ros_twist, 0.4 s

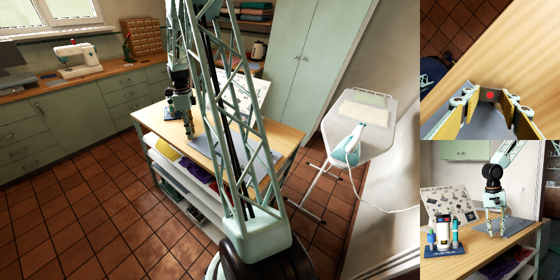R 653 -372 40, -17 0 -99, 60 -79 -10, 47. Camera 37 147 642, 52 -57 -64, -74 -67 0

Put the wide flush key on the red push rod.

twist: {linear: {x: 0.002, y: -0.002, z: 0.057}, angular: {x: 0.00, y: 0.00, z: -0.02}}
gripper: {position: 0.037}
